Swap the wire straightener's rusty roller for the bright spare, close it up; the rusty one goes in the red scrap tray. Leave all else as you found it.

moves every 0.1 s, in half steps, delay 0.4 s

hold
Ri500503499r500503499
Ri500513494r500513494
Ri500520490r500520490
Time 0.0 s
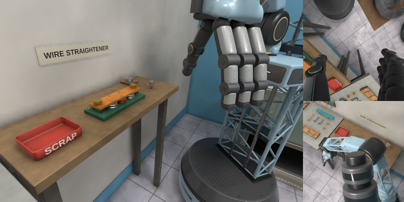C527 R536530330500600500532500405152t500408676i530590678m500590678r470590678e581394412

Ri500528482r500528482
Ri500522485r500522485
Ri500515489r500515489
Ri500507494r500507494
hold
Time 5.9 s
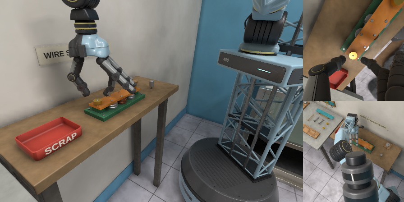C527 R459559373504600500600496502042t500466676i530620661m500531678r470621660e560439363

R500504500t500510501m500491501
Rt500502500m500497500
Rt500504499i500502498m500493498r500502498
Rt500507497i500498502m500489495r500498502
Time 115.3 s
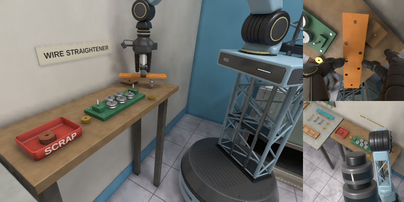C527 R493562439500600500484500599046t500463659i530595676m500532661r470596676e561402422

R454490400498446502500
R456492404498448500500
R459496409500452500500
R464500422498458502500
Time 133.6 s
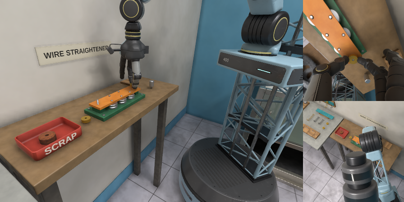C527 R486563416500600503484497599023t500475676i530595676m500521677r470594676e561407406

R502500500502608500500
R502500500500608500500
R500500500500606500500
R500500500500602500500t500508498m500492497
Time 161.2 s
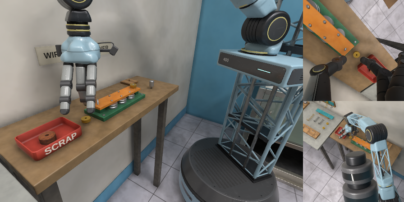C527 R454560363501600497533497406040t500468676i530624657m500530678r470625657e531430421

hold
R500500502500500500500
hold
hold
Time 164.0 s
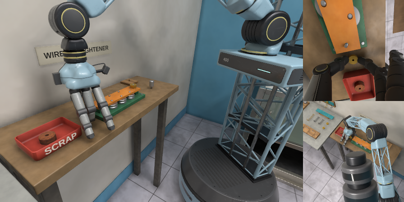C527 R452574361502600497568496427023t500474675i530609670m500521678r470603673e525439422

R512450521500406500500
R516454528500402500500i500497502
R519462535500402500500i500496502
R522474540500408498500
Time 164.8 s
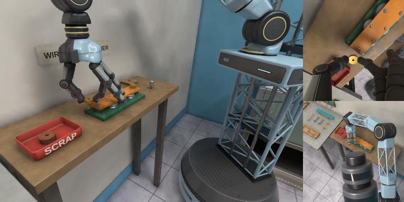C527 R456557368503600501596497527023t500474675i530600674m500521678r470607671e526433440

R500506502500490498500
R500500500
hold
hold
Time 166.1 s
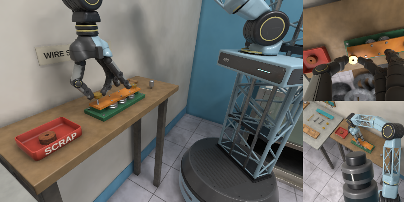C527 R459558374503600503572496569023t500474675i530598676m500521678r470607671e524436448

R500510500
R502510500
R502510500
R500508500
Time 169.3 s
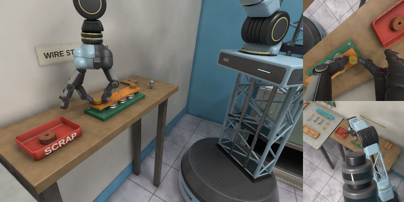C527 R459563373497600500401497484023t500474675i530598676m500521678r470607671e546421403

R502500500500602500500
R502500500502600500500
R502500500502600500500
R502500500500602500500
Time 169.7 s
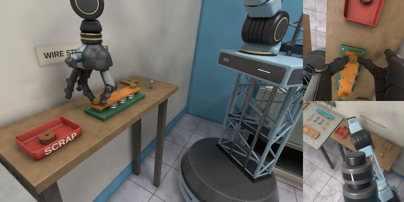C527 R459563373497600502416497555023t500474675i530598676m500521678r470607671e549423392

R502500500500602500500
R502500500500602500500
R502500500502600500500
R502500500502600500500
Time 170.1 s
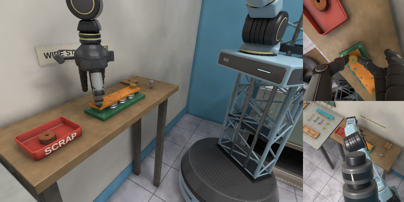C527 R459563373499600503474497597023t500474675i530598676m500521678r470607671e552426383

R502500500500602500500
R500500500500600500500
R500500500500598500500i500499500m500487495
R500500500502592500500t500504499m500494498
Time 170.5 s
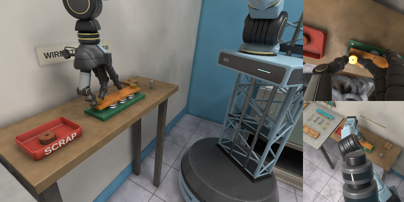C527 R459563373502600503546497589023t500474675i530598676m500521678r470607671e555431375

R500500500502582500500t500499500i500501500m500499500
R500498500500550500500i500501500m500501500
R500496500500506500500t500499500
R500496500500460500500t500499500m500501500
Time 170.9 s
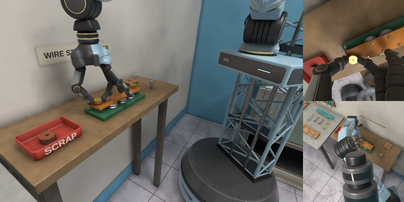C527 R459563373503600501593497537023t500474675i530597676m500521678r470607671e557436368

R500496500500426500500t500499500m500501500
R500496502500406500500t500496500m500504500
R500496502498400500500t500497500i500503498r500502499
R500496502498398500500t500498500i500514492m500504500r500508494
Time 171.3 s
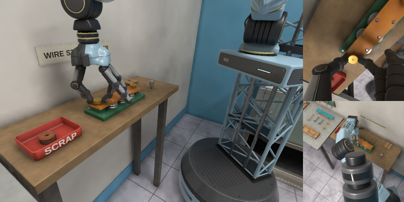C527 R460563373503600500599497513027t500472676i530598676m500523678r470607671e558436367

R500496500500398500500i500516490m500503500r500507495
R500496500500398500500i500515490r500509493
R500498500500400500500i500511492r500509492
R500500502500400500500i500511491r500508493
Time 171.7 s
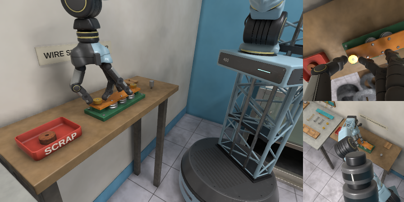C527 R459562373503600502570497572033t500470676i530599675m500526678r470608670e555431375

R502500500500398500500i500508493r500508494
R500498500498398498500
R500498500498398498500i500505496
R500500500500400500500i500503497
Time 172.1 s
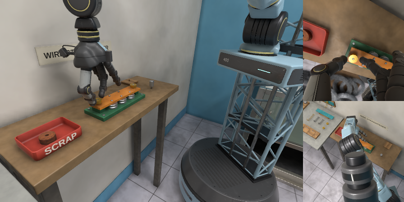C527 R459562374500600503503497600035t500469676i530618663m500528678r470618662e553426382

R500500500500400500500i500505496
R500500500498398500500i500502498r500501499
R500500502498398500500
R502498500498400500500
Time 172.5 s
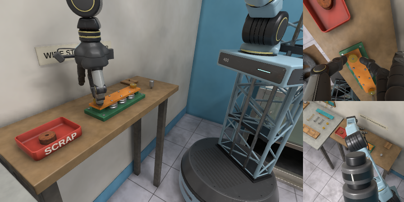C527 R459561374498600503435497576035t500469676i530622660m500528678r470624658e550422392

R502500498500400498500r500502498
R498500500500398500500
R498500502498398500500
R500498502498400500500
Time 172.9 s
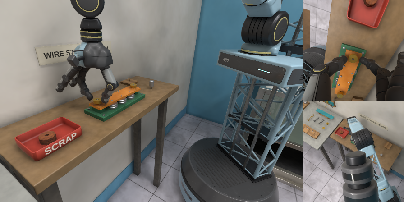C527 R459561374496600501401496513035t500469676i530624657m500528678r470623658e547420402

R500500500498400498500
R502500498500398498500
R500500500500398500500
R502500502498400500500
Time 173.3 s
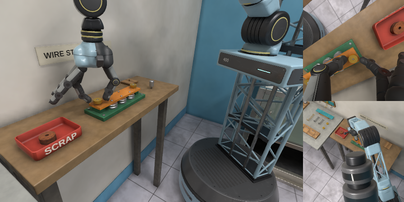C527 R459561373497600499418497443035t500469676i530624657m500528678r470623659e542420412

R500500502498400500500
R500500502498398500500
R500500500500398500500
R502502500500400500500
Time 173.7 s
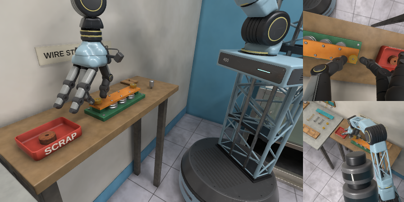C527 R459561373499600497477497403035t500469676i530624657m500528678r470623659e538422422

R500502500500400500500
R500502500500398500500
R500504500500398498500
R500504500498400498500
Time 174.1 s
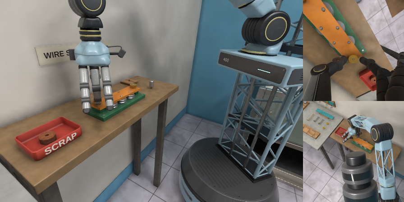C527 R459561373501600497549497413035t500469676i530624657m500528678r470623659e533425432

R500504500498400500500
R500502502498398500500
R502502500500398500500t500503500m500497500r500502498
R500502500500402500500t500505500m500495500
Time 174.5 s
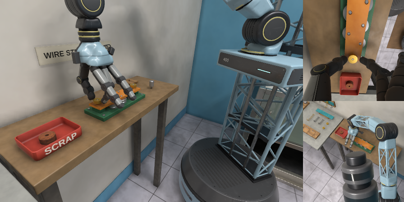C527 R460562373503600499595497468035t500469676i530624657m500528678r470623659e528430439

R500504500500412500500m500495500
R500502500500446500500t500505500m500495500
R502502500500480500500t500501500m500499500
R502500498t500504499i500498502m500494498r500501499
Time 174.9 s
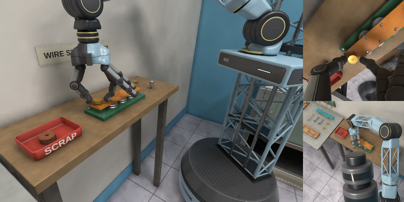C527 R459562374503600501592497539033t500470676i530624657m500527678r470622659e525435446

Rt500508497i500493506m500489496r500498502
R502500500500508500500t500510497m500486495r500494505
R502500500500534500500i500492506r500492507
R500500500500562500500t500511497i500492506m500486496r500491506
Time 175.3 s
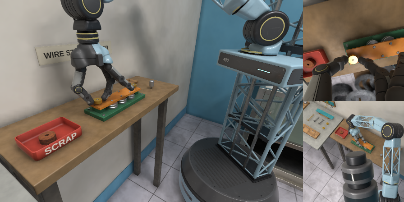C527 R459563374503600502574497567028t500472676i530624657m500523678r470622660e523437448

R500500498500586500500i500492506r500493505
R500498500500596500500i500492505r500493505
R502500500500600500500t500510497i500492505m500486495r500492505
R502500500500602500500i500492505r500495503
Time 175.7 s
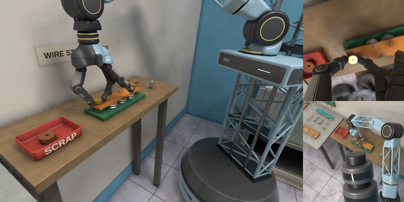C527 R459563374503600502583497555025t500473676i530616664m500521678r470614666e524436446

R500500500500602500500i500492505r500499500
R500500500502602500500i500492504r500498501
R500498500502600500500
R500500500500600500500r500495502
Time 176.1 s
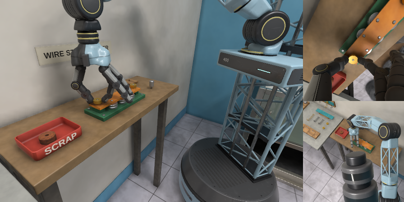C527 R459563373503600499599497490024t500474676i530607670m500522678r470605672e528430439

R500500500500602500500i500496501
R500500500500602500500
R500500500502600500500r500495502
R500498500502600500500
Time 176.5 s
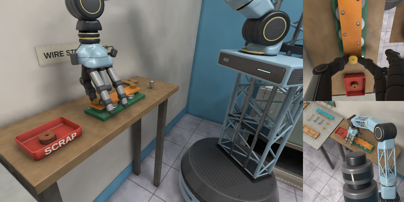C527 R459563373502600497567497426025t500474676i530598675m500522678r470603673e532426432

R500500500502602500500
R500500500500602500500
R500500500500600500500
R500500500500600500500
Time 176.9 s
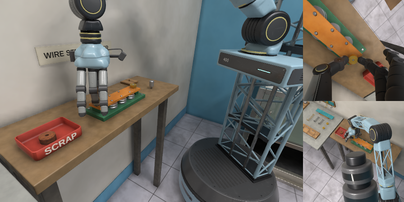C527 R459563373500600497500497400025t500474676i530594676m500522678r470598675e537422422

R500498502502602500500
R500500502502602500500
R502500500502600500500
R502500500502600500500
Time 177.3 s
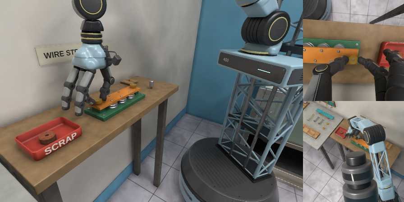C527 R459563373498600497433497426025t500474676i530594676m500522678r470595676e541421413

R500500500500602500500
R500500502500602500500
R502498502502600500500
R502498500502600500500
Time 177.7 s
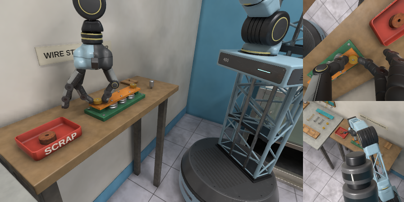C527 R459563373497600500401497489025t500474676i530594676m500522678r470595676e546421402

R502500500502602500500
R502500502500602500500
R502500500500600500500
R500498500502600500500
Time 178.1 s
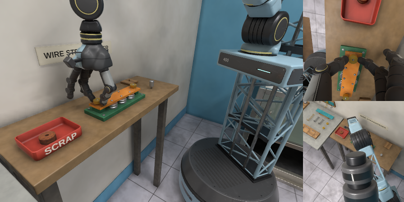C527 R459563373498600502419497558025t500474676i530594676m500522678r470595676e550423392

R502500500502602500500
R502500500502602500500
R502498502500600500500
R500500500500600500500
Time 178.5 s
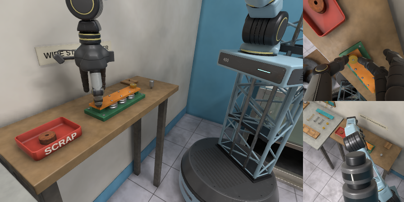C527 R459563373500600503479497598025t500474676i530594676m500522678r470595676e552427383

R502500500500602500500
R502500500502602500500
R500500500502600500500t500508497m500489496
R502498500502590500500t500503499m500496499
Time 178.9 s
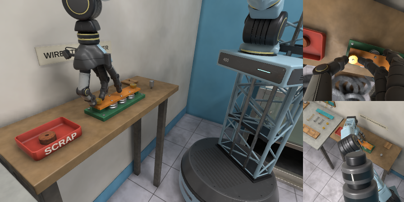C527 R459563373502600502549497587025t500474676i530594676m500522678r470595676e555431375

R500498500500576500500t500499500m500501500
R500498500500536500500
R500498502500492500500m500501500
R500498502500448500500t500499500m500501500
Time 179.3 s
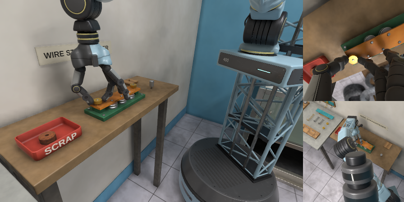C527 R459563373503600501595497532025t500474676i530594676m500522678r470595676e557436368

R500496502500418500500t500497500i500502499m500503500r500502499
R500496500500404500500t500496500m500504500
R500496500500400500500i500507497m500504500r500507497
R502496500498398500500t500499500i500514492r500515492e493476531
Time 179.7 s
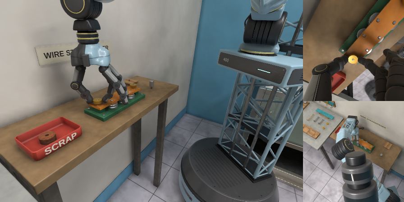C527 R459563373503600500599497517028t500472676i530594676m500524678r470595676e557436368

R500496500498398500500i500522487r500517490
R500498500500398500500i500519488r500516489
R500498500500398500500i500511492r500514489
R500498500500398500500i500508494r500511492
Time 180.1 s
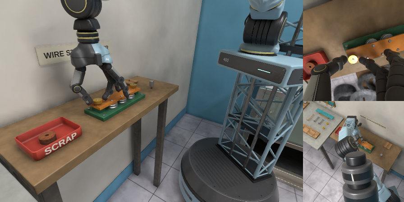C527 R459562373502600503565497575035t500469676i530599674m500527678r470600674e555431374

R500498502500400500500i500506495
R500500500500400498500r500504497
R500500500498398498500r500501499
R500500500498398500500i500501499
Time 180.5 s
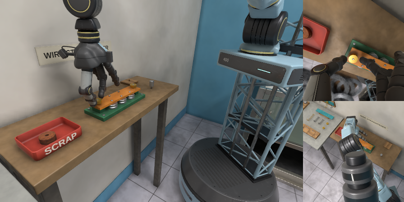C527 R459562373500600503497497600036t500469676i530618662m500528678r470619661e553426382

R500498502498400500500
R502500500500400500500
R500500500498398500500
R500500500498398500500
